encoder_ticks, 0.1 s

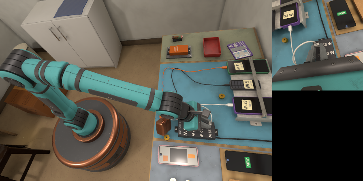R joints 18 10 103 6 27 171, 841 -237 876, 63 -15 -76, -23 -97 0, 15. Camera 690 -445 1568, -17 52 -84, 97 -7 -24
2249,2159,3218,2120,2355,3991,15

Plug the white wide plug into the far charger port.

2249,2164,3220,2123,2356,3988,0
